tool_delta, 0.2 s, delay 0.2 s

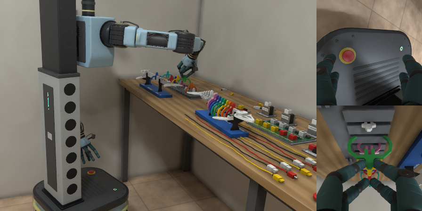R 165 307 1774, -23 82 53, -92 0 -40, 9, tips 18 -12 131, 19 13 131, -19 8 129, -19 -7 129. L -354 828 1675, 48 85 -23, 56 -49 -67, 112, tips 19 66 131, 19 -66 131, -19 -66 131, -19 66 131. Base. Camera 1173, 1 27 96, 100 -5 0

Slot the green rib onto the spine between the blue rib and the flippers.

R448546459499500499491t500504499i500494498m500499499r500501500 L500500500 B500500500
